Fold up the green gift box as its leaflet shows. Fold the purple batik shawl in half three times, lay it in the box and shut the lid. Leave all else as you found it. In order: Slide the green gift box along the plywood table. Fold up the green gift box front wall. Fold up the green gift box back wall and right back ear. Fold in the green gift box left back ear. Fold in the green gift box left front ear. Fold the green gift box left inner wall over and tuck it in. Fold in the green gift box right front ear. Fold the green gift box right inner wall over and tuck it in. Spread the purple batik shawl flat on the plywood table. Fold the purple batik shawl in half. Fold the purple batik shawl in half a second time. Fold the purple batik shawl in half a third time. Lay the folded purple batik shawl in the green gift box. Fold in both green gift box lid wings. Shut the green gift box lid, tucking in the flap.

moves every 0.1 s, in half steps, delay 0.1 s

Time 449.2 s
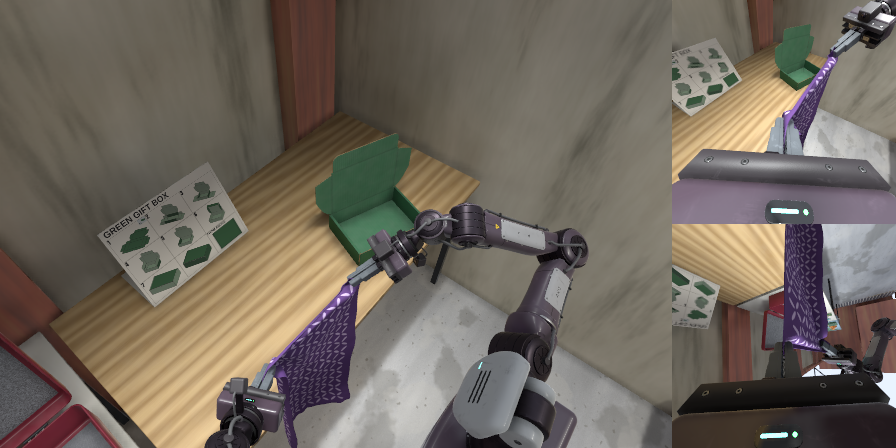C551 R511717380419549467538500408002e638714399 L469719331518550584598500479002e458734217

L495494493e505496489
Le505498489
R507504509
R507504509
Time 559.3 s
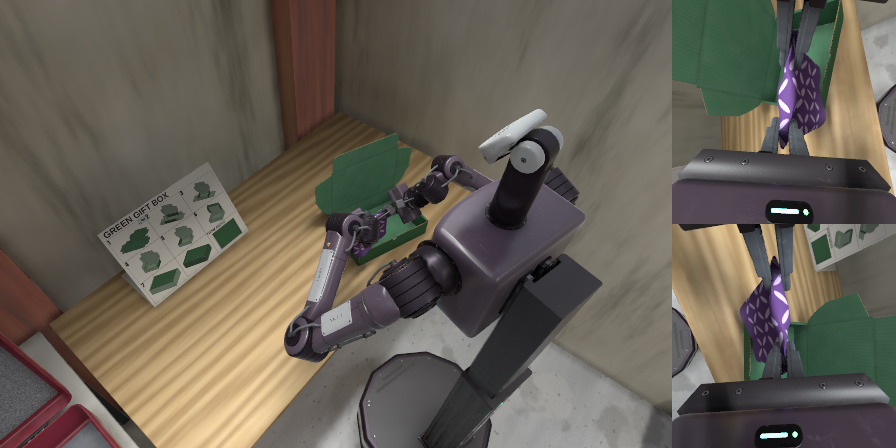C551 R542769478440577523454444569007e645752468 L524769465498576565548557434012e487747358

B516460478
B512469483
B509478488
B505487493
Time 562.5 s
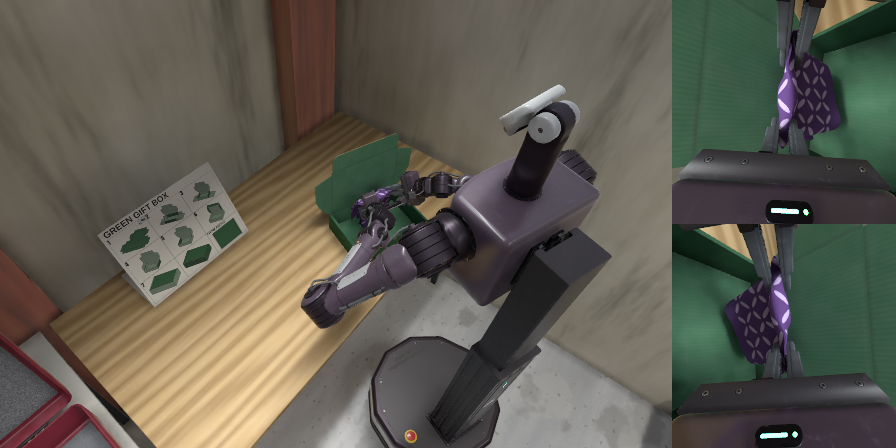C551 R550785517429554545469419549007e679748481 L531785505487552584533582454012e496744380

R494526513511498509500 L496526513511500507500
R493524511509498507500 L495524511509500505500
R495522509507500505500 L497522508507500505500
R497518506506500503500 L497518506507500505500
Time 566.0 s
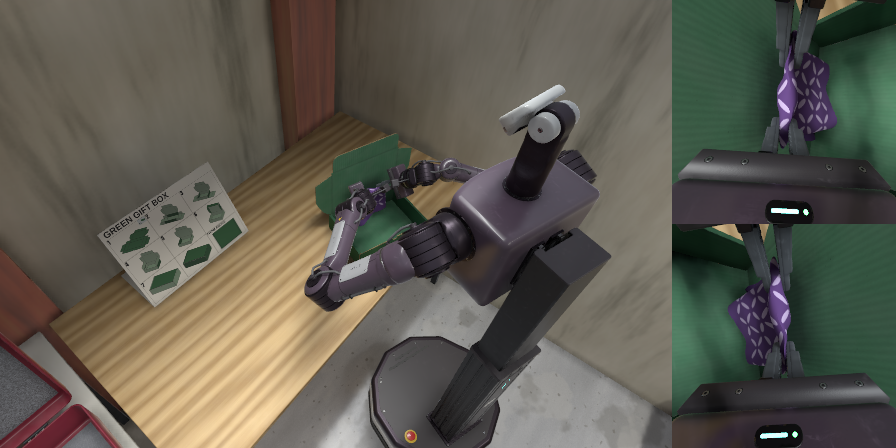C551 R544793527438569538465433565007e664752483 L525793517500568574537568437012e498745392

R503522494 L503522494498500498500
R505520489498500498500 L507520489
R508520485496498499500 L508518485498500498500
R511520480496498499500 L509520481496498499500
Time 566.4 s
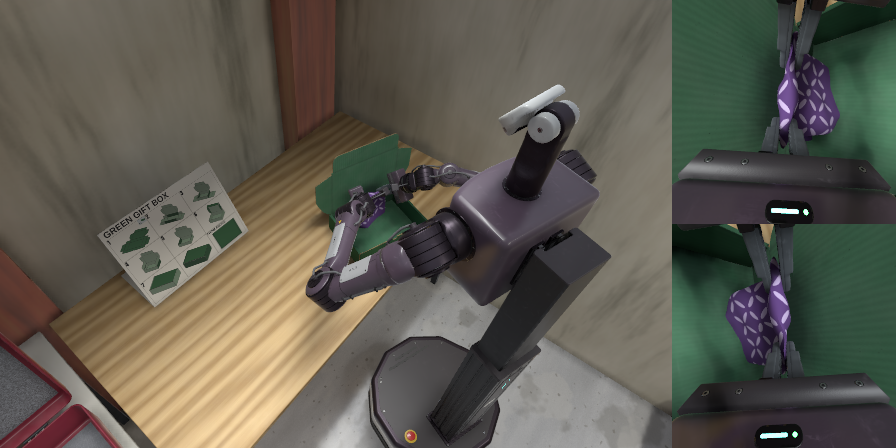C551 R545797526439570538465434566007e664753482 L526797516501569572538567436012e498746392

R513518480496498499500 L513520478496498499500
R513516478496498499500 L515518476496498499500
R511518478496498499500 L513518476496498499500
R511518478495498497500 L513518478496498499500
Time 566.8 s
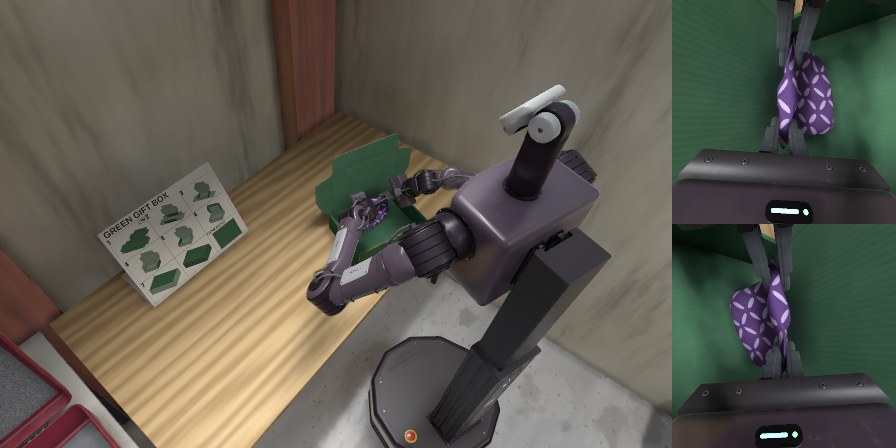C551 R547801522439572534463436568007e667753481 L528801511501571570540564434012e499747389

R511516480 L511516480498498498500
R512516482498498498500 L509514481498498498500
R510516483496498499500 L511514480496498499500
R508512485496500499500 L510512483
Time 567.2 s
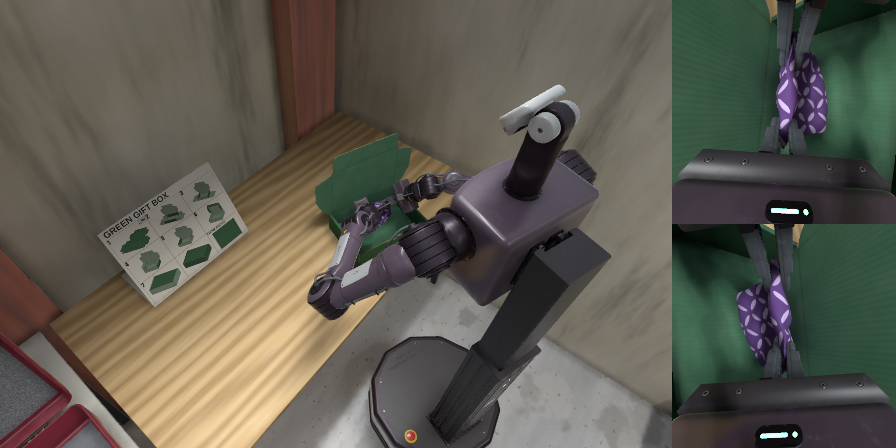C551 R550805518440573532461439569007e669753479 L531805507501573568542562433012e500748387

R508510487498500498500 L508510487498500498500
hold
hold
L500502498
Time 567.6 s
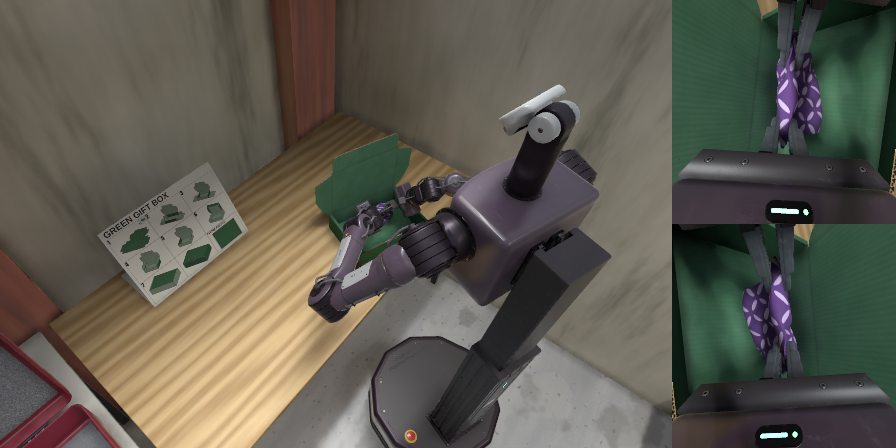C551 R551807516441575530460440570007e670754478 L532806504502574567543560432012e500748386

R500502498
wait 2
R505504493496500499500 L505506493498500498500
R509508489491498495500 L508510487494498497500
R510512486491498493500 L510512484492498497500
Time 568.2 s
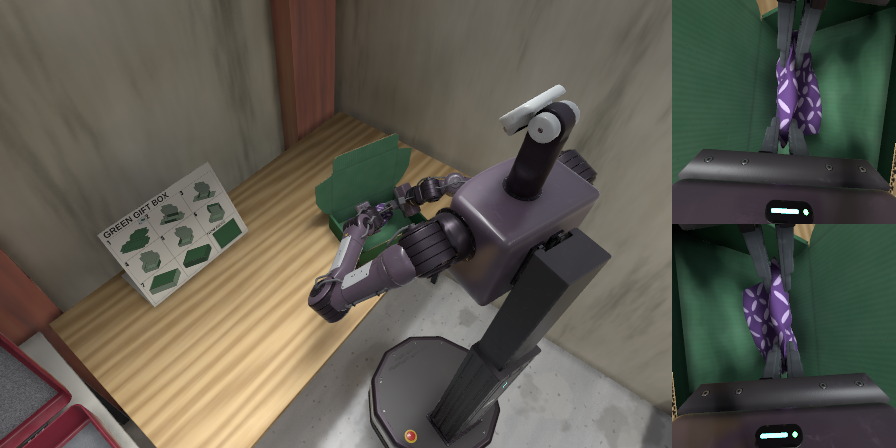C551 R551807515441575529460441570007e670754478 L533807504502575566543559432012e500748385

R510514484489498493500 L510514483491498495500
R510516483487498494500 L510516483489498493500
R511518480487498492500 L511516480487498492500
R511520480484498490500 L513518478484498490500
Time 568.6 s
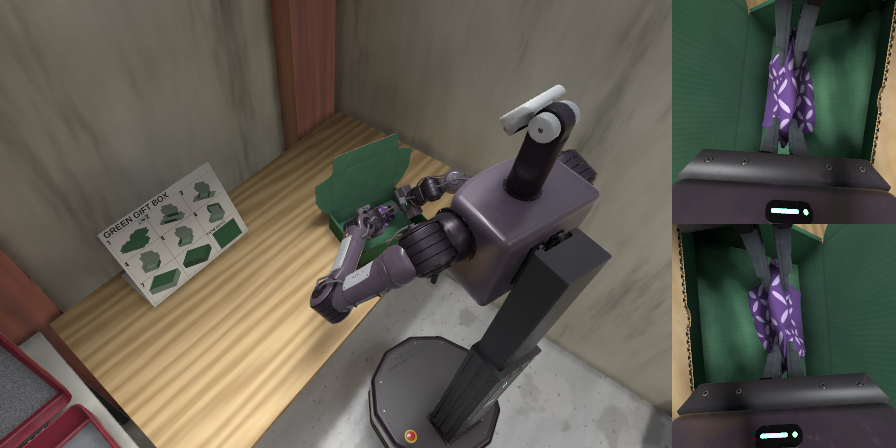C551 R554810511445581521456451575007e668755478 L535810500504580560547551428012e502750386

R513520478483498490500 L513520476483500490500
R513520478482500488500 L513520476480500489500
R511518478480500489500 L513518478480498489500
R511518478480498489500 L513518478480498489500
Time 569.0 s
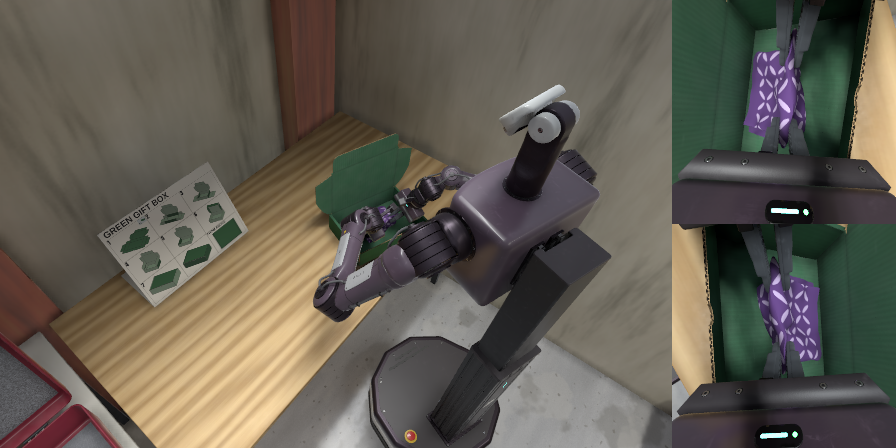C551 R556814507451586511452462579007e665756478 L537814496510586550551539423012e503751388

R511518478480498489500 L513518478480498489500
R511516480482498488500 L511516480482498488500
R510514483482498488500 L510514483484500490500
R508514487484498490500 L508512485484500490500
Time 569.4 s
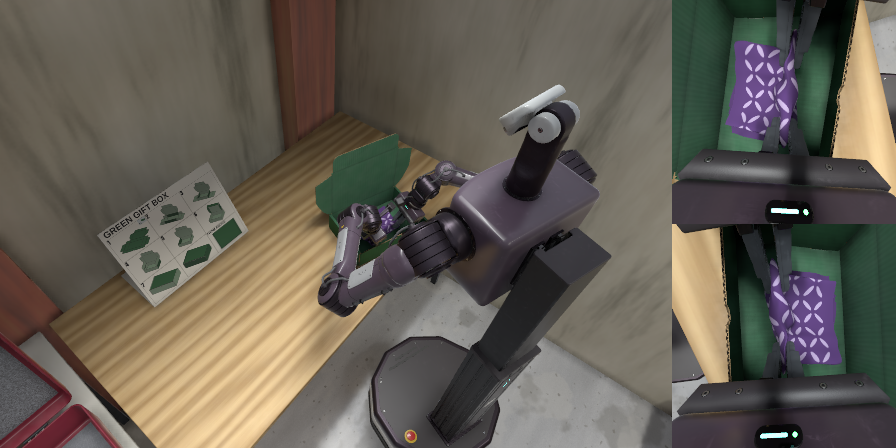C551 R558817503458591498448478583007e659756479 L540818491517591538555523420011e506752392

R507512489487500492500 L509510489487500492500
R505508491491500495500 L505506493
L501502496498500498500
R501502496500500498500 L502502498
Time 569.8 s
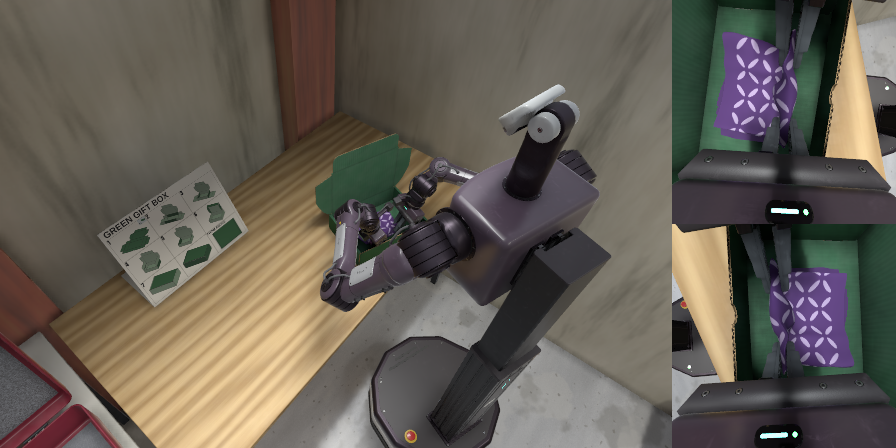C551 R560820501464592489447489584007e654756480 L541820489523593529556512418011e507753395

R502502498
hold
hold
R502506500502498502500 L500504498503500504500
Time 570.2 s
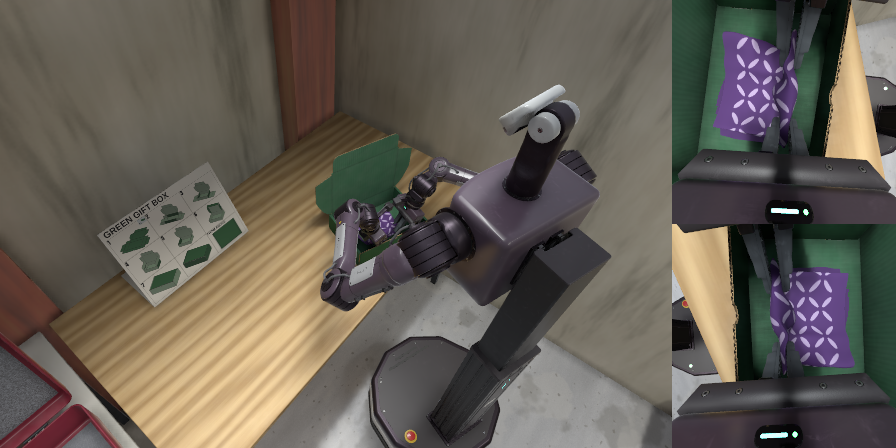C551 R560819501464593489447489584007e654756480 L541820489523593529556512418011e507753396

R500510502506498503500 L498506500507500505500
R498512502509500505500 L498510502509500505500
R497512505509500507500 L497510505511500507500
R497512508509500507500 L493510507511498507500
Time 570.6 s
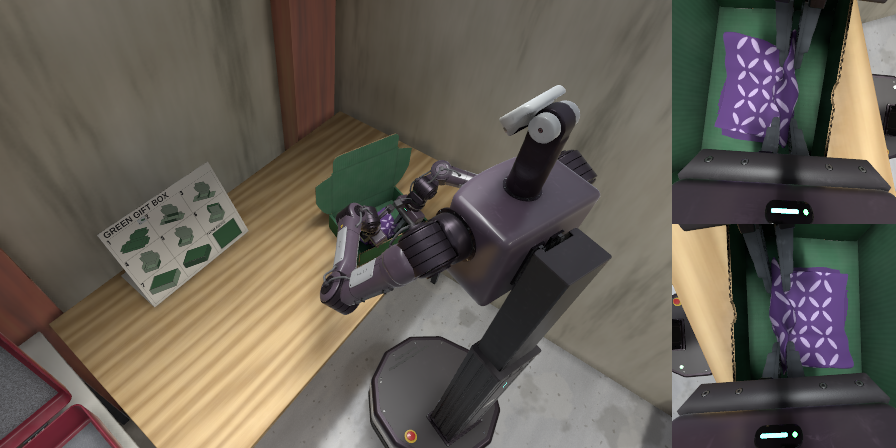C551 R559821502461592494447483583007e657757479 L541821490519592535555519419011e507753392

R497512510511500507500 L493510507509500507500
R496510513511502505500 L493508509509500507500
R493510511509502505500 L493506509509500505500
R495510511506500503500 L495504509506500503500
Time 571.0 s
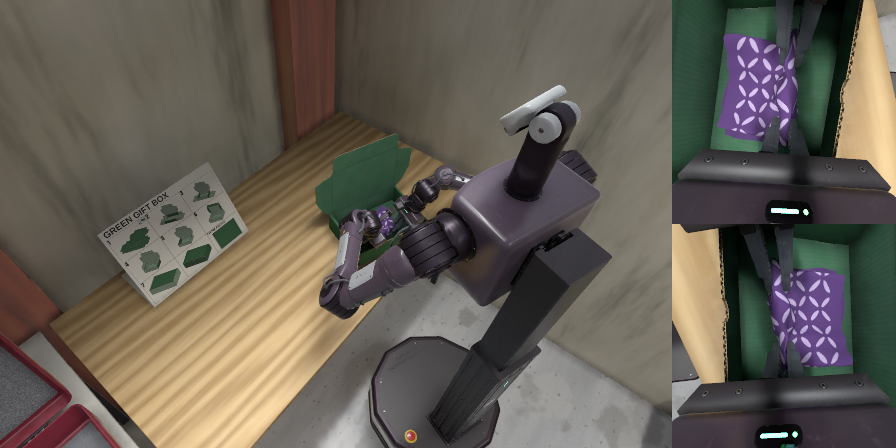C551 R558822504457590500448475582007e660757478 L539822491515590540555526420011e506753390

R497508508504500501500 L497504506505500503500
R499506506
hold
hold
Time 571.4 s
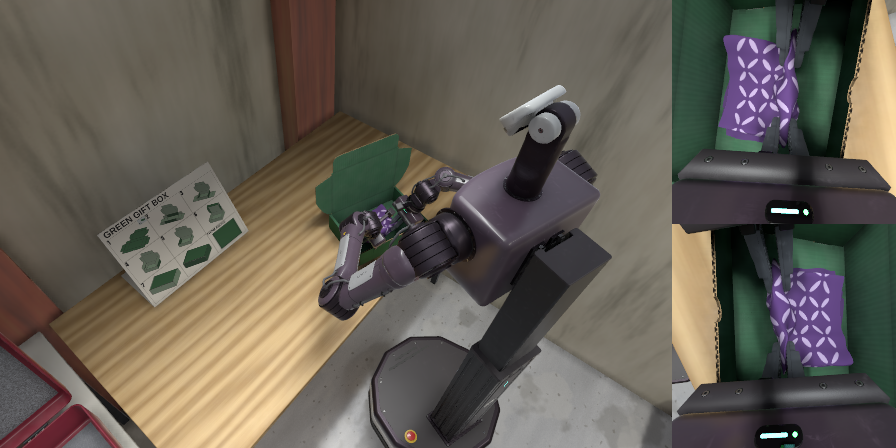C551 R557822505455590502448472581007e660757478 L539822493513589543554530421011e506753390

R502504502495500497513 L500500500495500497511
R502504500491500493500 L502498498489500493500
R502502500489502491500 L502498498487500492500
R504500497487502492500 L502496498487500492500
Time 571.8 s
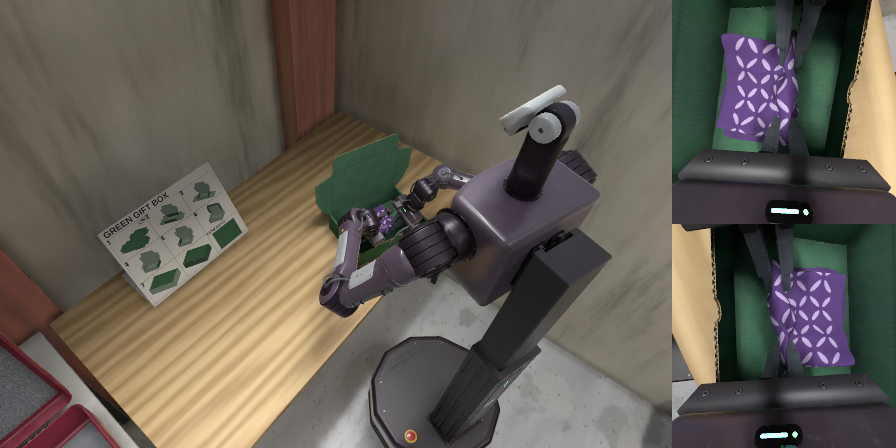C551 R558822505459591497447479582017e657757479 L539822492517591537555522420011e507753393

R503498495487500492500 L505496495489500493500
R503496495489500493500 L503496494489500493500
R501496494491500493500 L503496494491500493500
R503498495493500495500 L503498495493500495500
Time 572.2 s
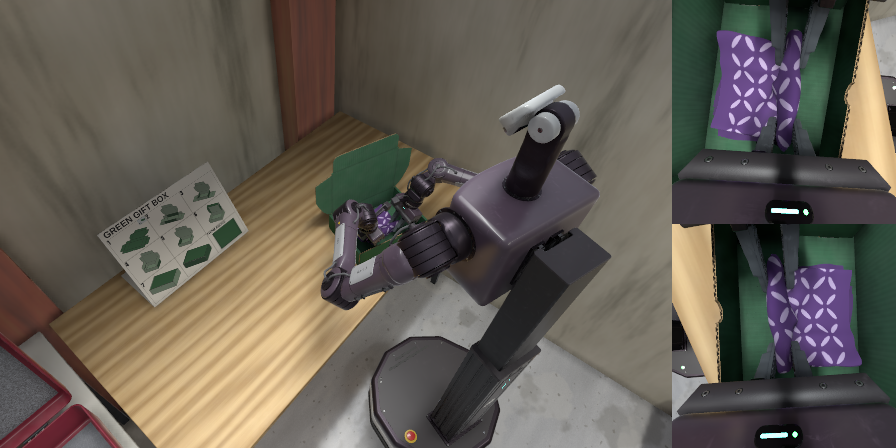C551 R558822504463592490447488584020e653756481 L539821492522593530556513418022e508753396

R502498498 L501500496496500499500
L502500498
hold
hold
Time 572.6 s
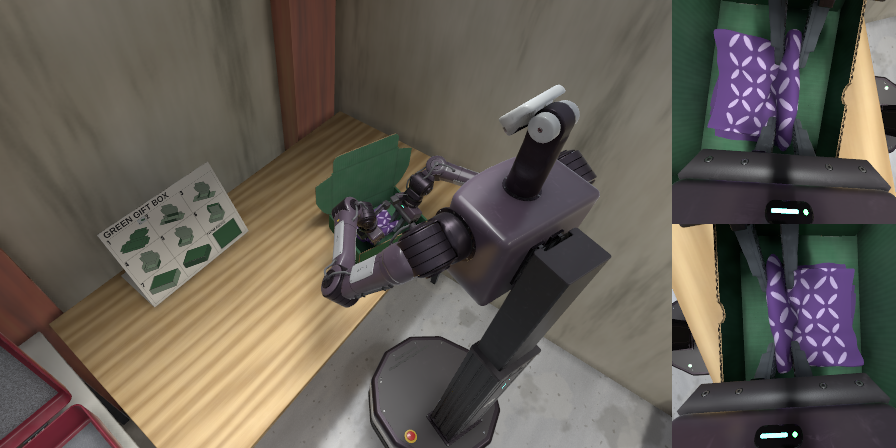C551 R558821504465593488446491584020e651756482 L540821491523593528556511418022e508753398

R503498492497500496520 L503498494498500498518
R504494487495500495500 L507494489495500495500
R505488489495500497500 L507490491495500495500
R505484491496500499500 L505486491495500497500
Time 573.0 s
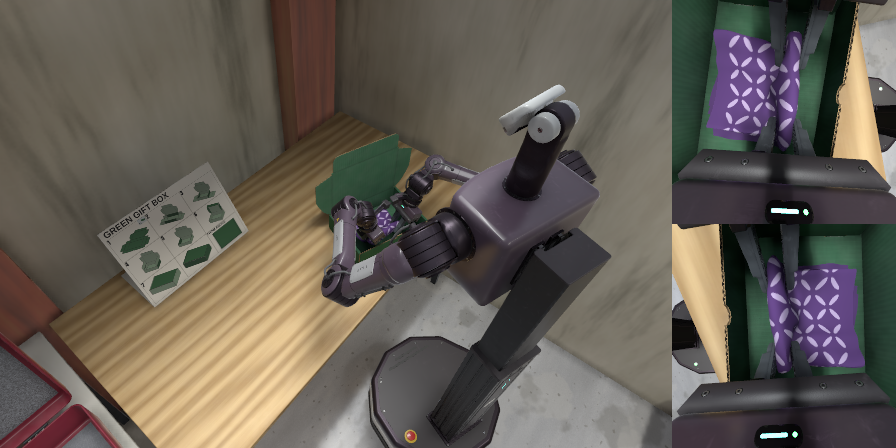C551 R559820502467593486446494584020e650755482 L540820490525593526557507418023e508753399

R505482493e500490514 L505482493
R503480495e503486520 L503480495
R502480498e502488518 L500480498
R500480498e502490516 L500480500
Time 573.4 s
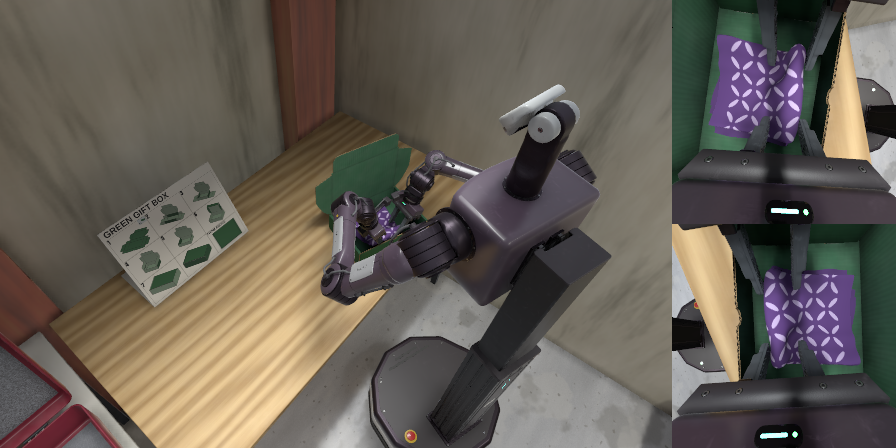C551 R559815501467593484446495584040e650754484 L541815489526593524557506418040e507752399

R500480498e504490514 L500480500502502502500
R500480500502500502500e506488513 L500480500
R500482500504502501500e510490513 L500482500502500502500e488490502
R502486500504502501500e508490511 L500486500505500503500e484488502
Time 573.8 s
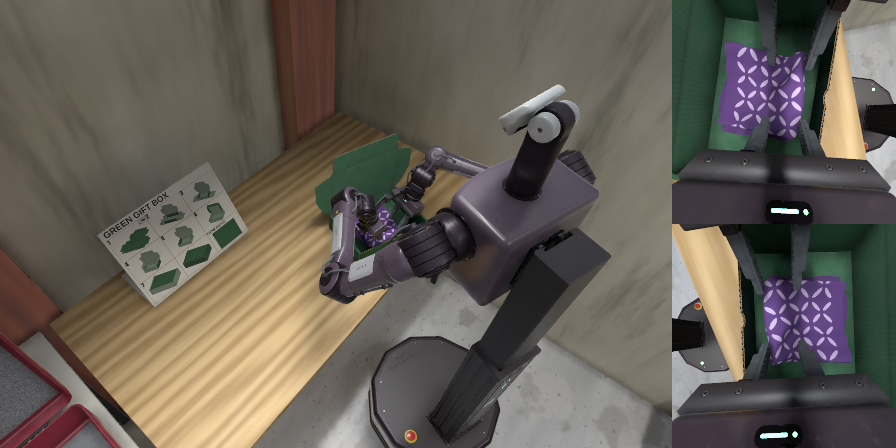C551 R559811501467593486447494584040e652751487 L541811489525593525556507418040e506751400

R500492500 L500494498
hold
hold
hold
R502498498 L502498500
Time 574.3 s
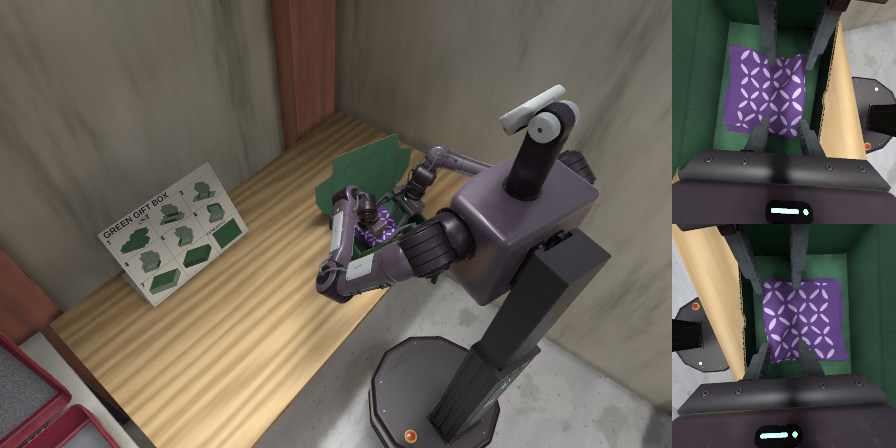C551 R559809501466593487447493585040e653750489 L541809489524593527556509418040e504750399

R502486498e500484500 L502486500e501484504
R502472498e500468500 L500472500e501468504
R500460498e498458500 L500460498e500458502
R502450498e498456502 L501450496e499456504
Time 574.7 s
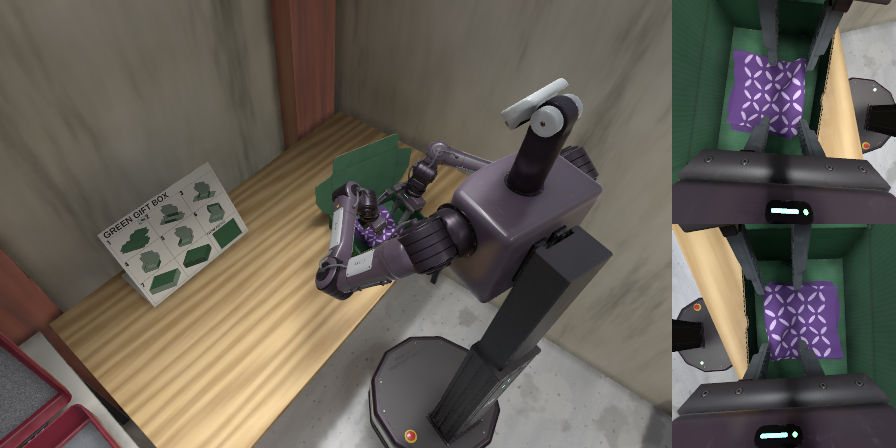C551 R559804501466593487447493585040e653747489 L540804490524593527556509418040e504746400

R502452500e498458502 L502452498e499458504
R502460500e498460502 L502460498e501460504
R500462498e498460500 L502462498e501460504
R500462498e498460500 L500462498e500460502
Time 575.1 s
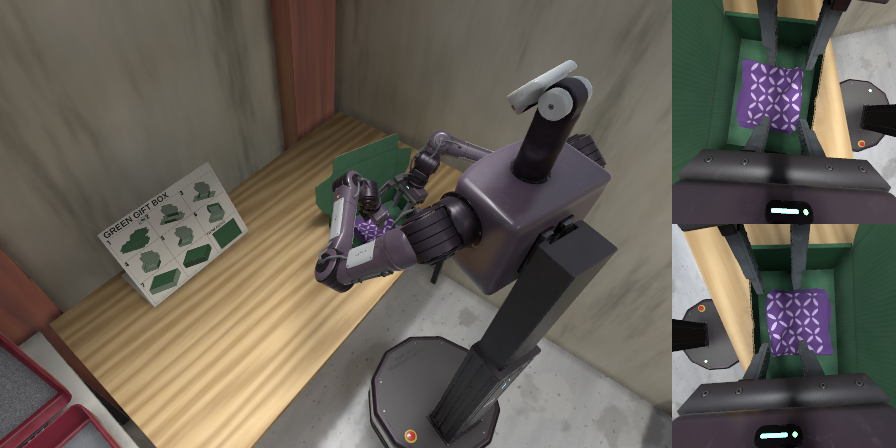C551 R559794502466593487447493585040e653738489 L541794490524593527556509418040e504737400

R502462498e500460500 L500462498e500460502
R502464498e500460500 L502464498e502460502
R502464498e500460500 L502464500e502460502
R502470498e500462498 L502468500e502462502
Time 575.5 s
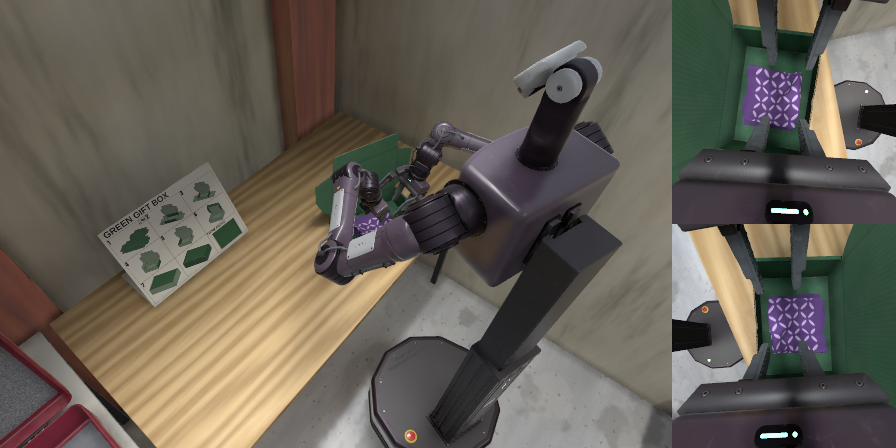C551 R559785501466593487447493585040e653729489 L541785490524593527556509418040e504728400

R502482498e500472498 L502482498e502470500
Le502488500
hold
R500500500
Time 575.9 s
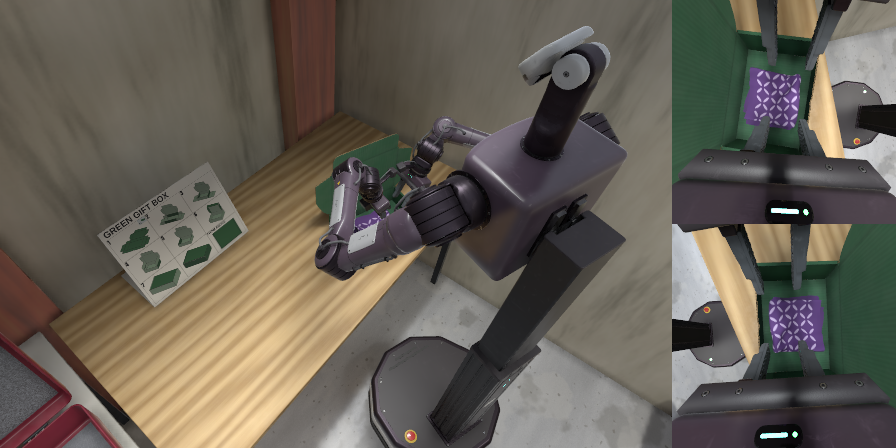C551 R559782501466593487447493585040e653723489 L541782489524593527556509418040e504722400

L500498500
hold
R502494502 L495494497
R510484511498500502500e509482519 L485484496500502498500e478480503
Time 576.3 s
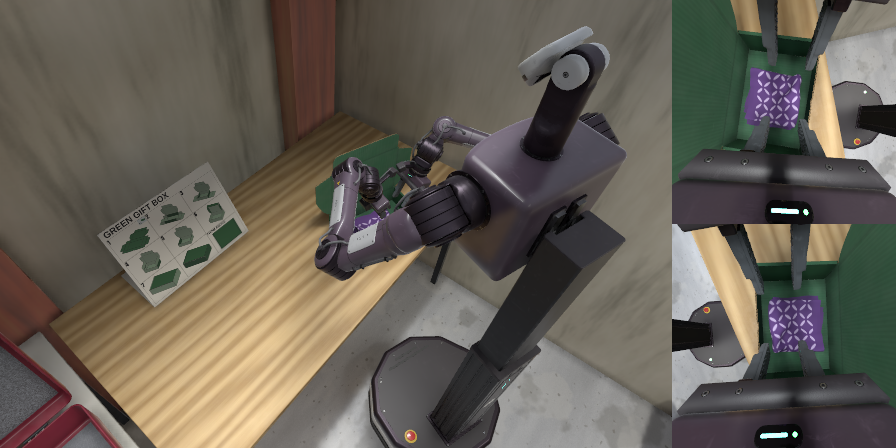C551 R559782502466593487447493585040e653723489 L541782490524593527556509418040e504722400

R515476518e516470530 L477476495499502496500e466468503
R517470524496500503500e517466532 L471470494499500496500e464464499
R518468528e517464534 L467466493499500496500e462462499
R521466531496500503500e519456536 L461464493499502496500e458454500
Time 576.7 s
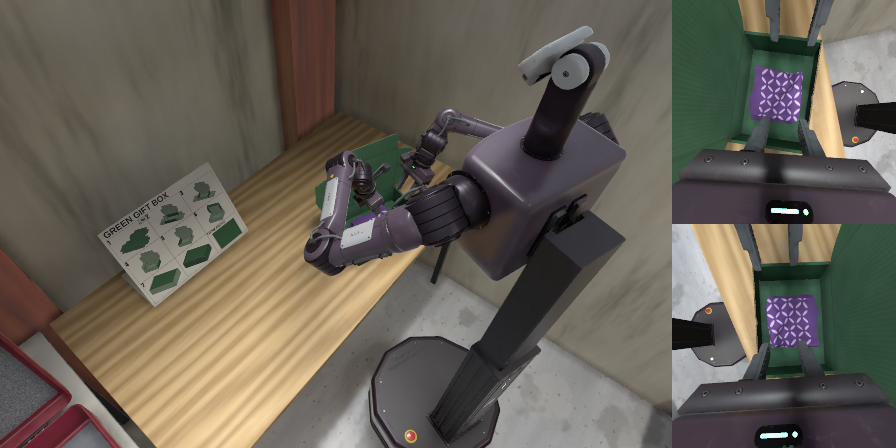C551 R562776507465592485448493585040e656717494 L535776489527593527556508417040e498717399

R523464533496500503500e521452535 L459464496499502494500e458448500
R523462537496500503500e521448533 L455462498501502494500e461446497
R526464539494500503500e519448532 L454464500501502494500e464446499
R526466541494500503500e518448530 L452466501499502494500e470450502
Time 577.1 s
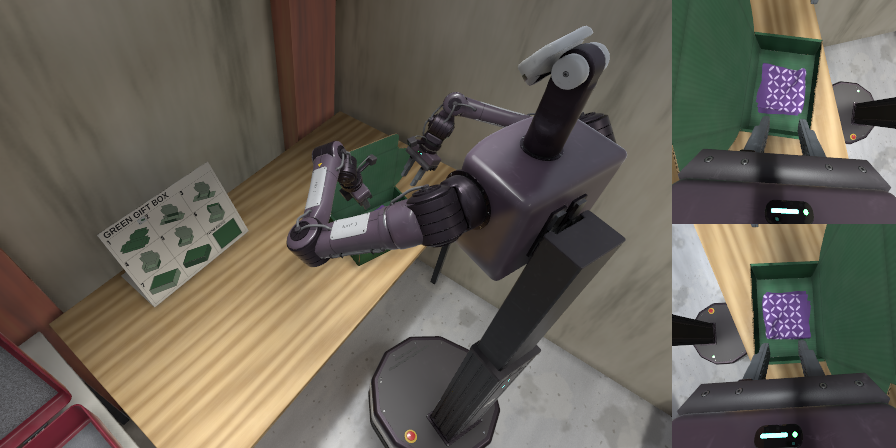C551 R567767515463591483448495585040e661707502 L525767488531591526555506417040e489706399

R526468543494500503500e516448526 L448468505499502494500e478456503
R524472545494500503500e513450522 L447472509501502494500e483460506
R525478547494502503500e511452519 L449478511501502494500e486462512
R525482549494502503500e506456517 L447482513499502494500e490462517
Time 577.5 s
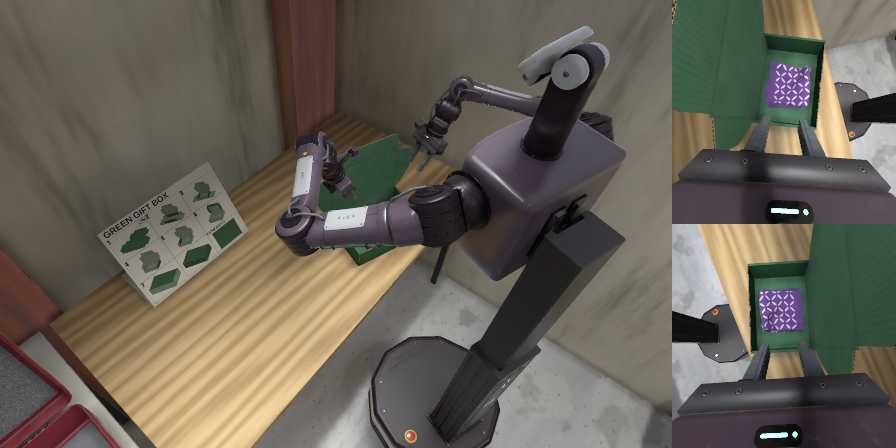C551 R572761525461590479448498585040e665696507 L514761490536590526554503416040e483695399

R526484553495500505500e498458516 L446486520499502492500e491458525
R523488561495500505500e488458518 L443490524501502492500e495458535
R517492566493500505500e472464518 L439490527501502492500e502462542
R511492563493500505500e460468518 L441492526501502492500e507466550
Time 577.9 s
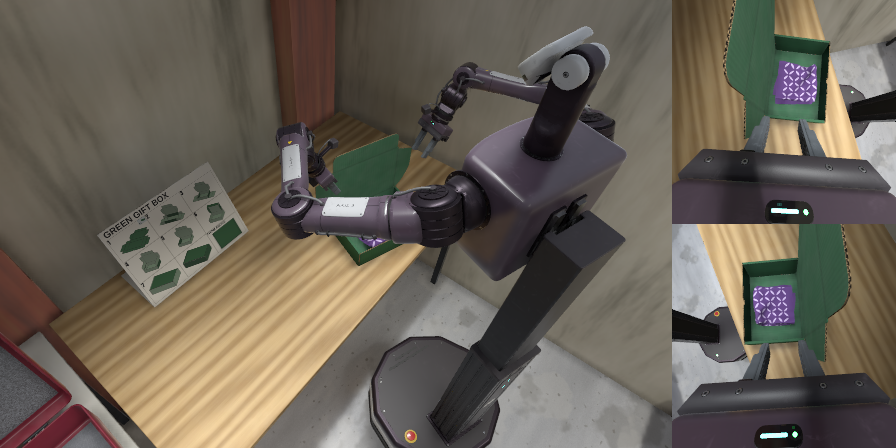C551 R577757538458587475449500586040e665686511 L501757495541587525552500415040e481686404

R506494556494502503500e452472519 L451494523501502492500e511468551
R498496547494502503500e445478514 L458496520499502492500e520470554
R493500535e443484510 L468498517499502494500e522476554
R487504524496500503500e448490507 L482504513e522484541
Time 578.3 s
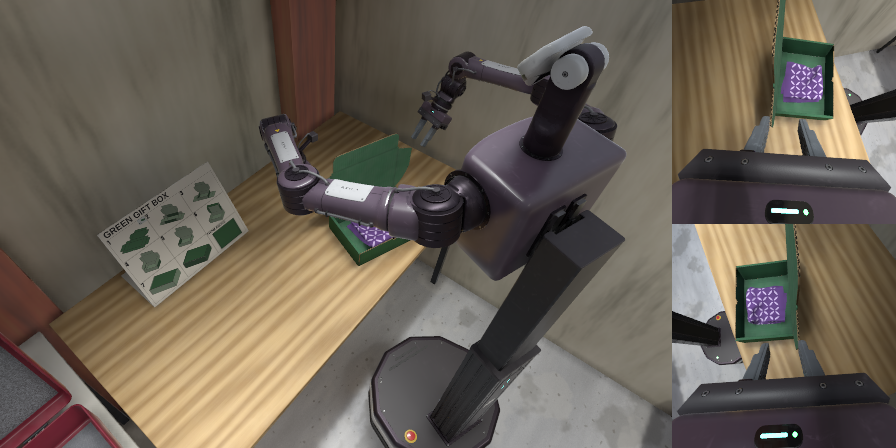C551 R577756551455584470449503586040e652679515 L489756501548584524551496414040e485678417

R482512513e452496503 L494512513502500498500e519494536
R478522505 L505522520e522504539
R482524500 L508524517e523508535
R492516499 L505516507e513506520
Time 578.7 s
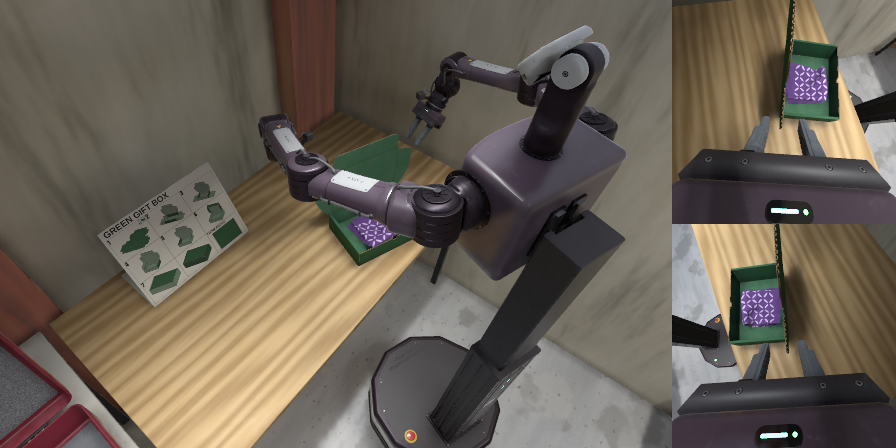C551 R572760553455583469449504586040e643679515 L489760505549583524550496414040e489678424

hold
hold
hold
hold
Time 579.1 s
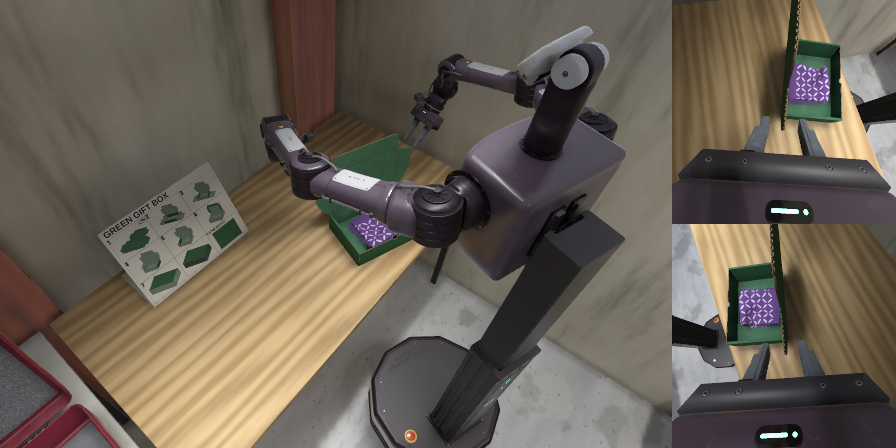C551 R572760553455584469449504586040e643680515 L489760505549584525550496414040e489678425

L504502497
hold
R501500496 L503502495
hold
hold
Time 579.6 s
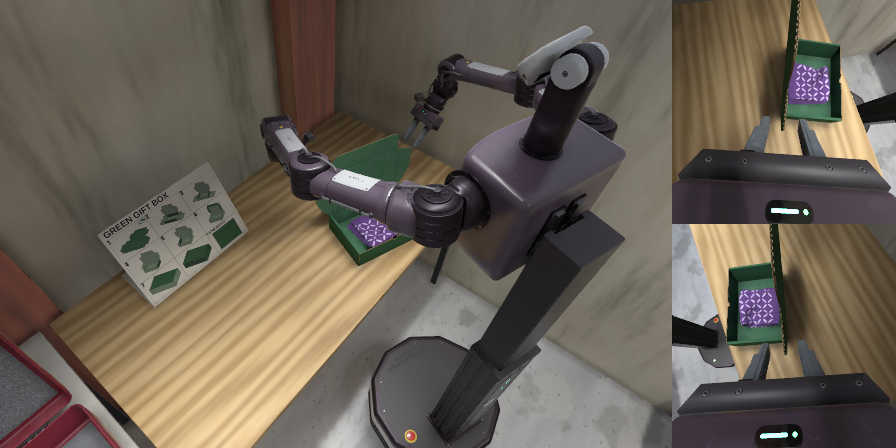C551 R572760554455584469449504586040e643680515 L489761505549584525550496414040e489678424

hold
R497506494500500500480 L506506499500500500480
R493514493 L510514503
R491522491 L515522504
R488526489502500500500 L517526504500500502500
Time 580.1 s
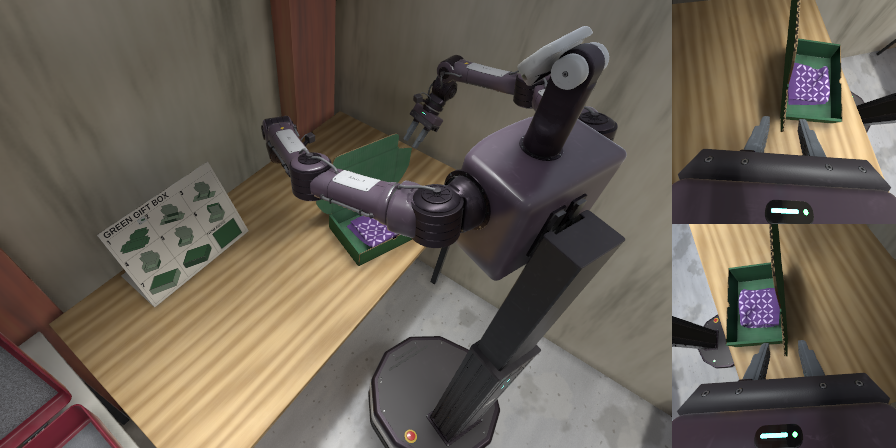C551 R571762553455584469449504586040e642680515 L490762505549584525550496414040e489679425

R486526488 L517526504
R486524488 L517526504
R489522491 L515522504
R491518493 L512518502
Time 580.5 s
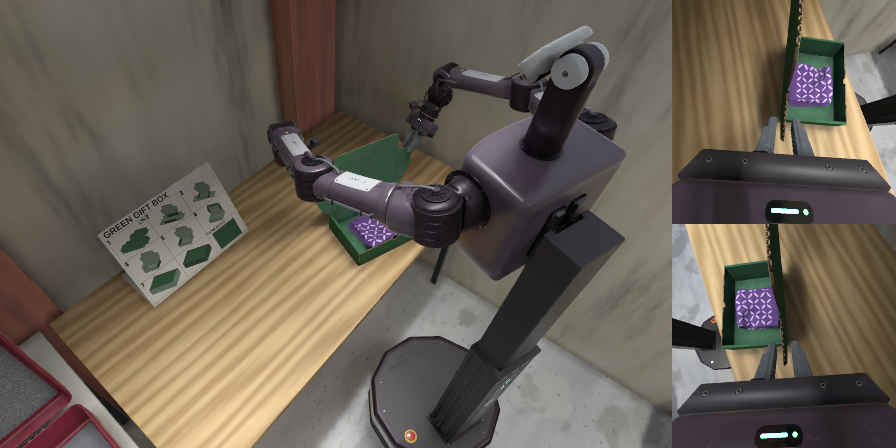C551 R568767551455584470449504586020e640683514 L493768507549584525550496414020e491682426

R497510494
hold
R501500496
hold
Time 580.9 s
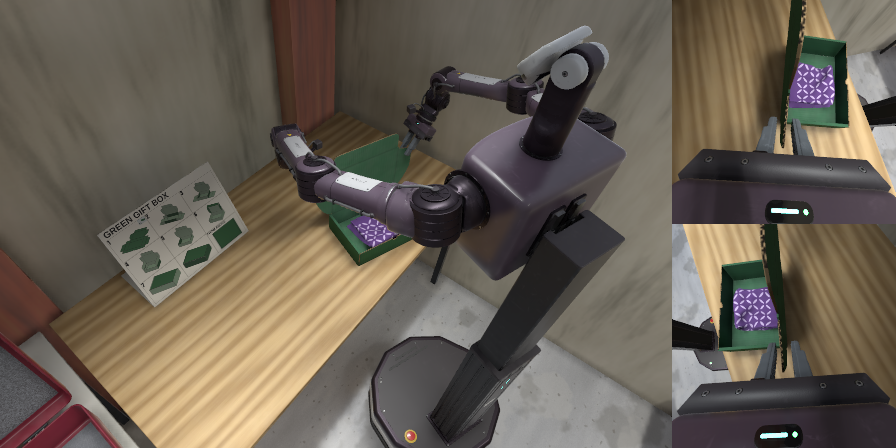C551 R567770551455584470449504586020e638684513 L494770508548584525550496414020e492683427

hold
hold
R501500496500500502495 L502502498500500500495
hold
hold
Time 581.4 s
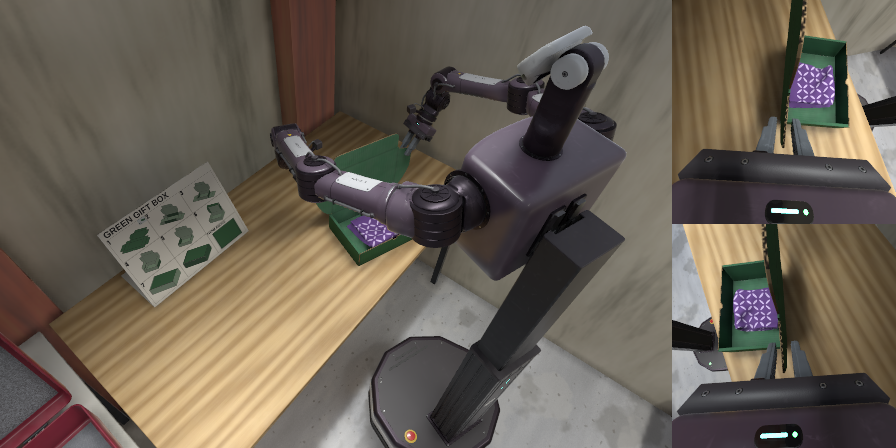C551 R567770550454584470449503586020e639684513 L494770508549584525550496414020e492683427

L501500496
R502500498502500500495
L501500496500500500495
R502500498500500500497
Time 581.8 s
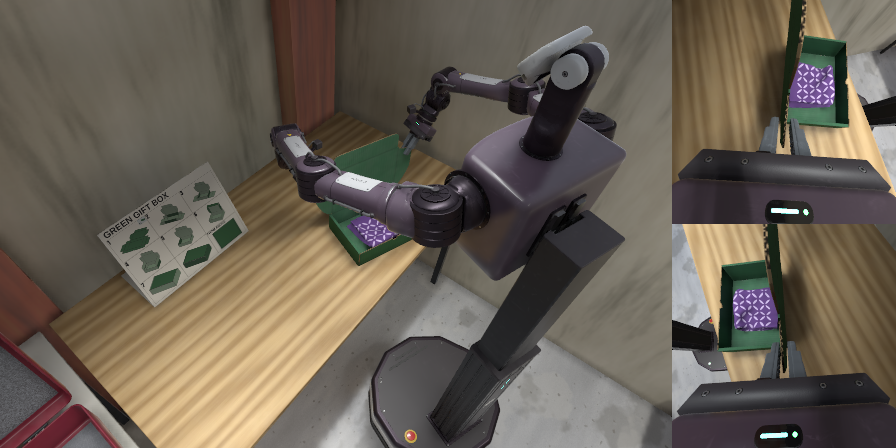C551 R567770550454584470449503586010e639685513 L494770508548584525550496414010e492683427

L502500498500500500497
R502500498500500500497
L502500498500500500497
hold
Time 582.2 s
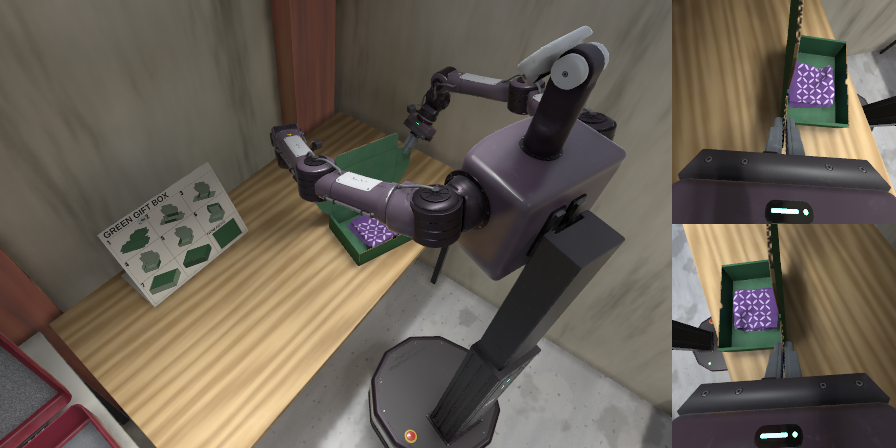C551 R567770550454584470449503586002e639684513 L494770508549584524550496414003e492683428

hold
hold
R502500498500500500505
L503500495500500500505
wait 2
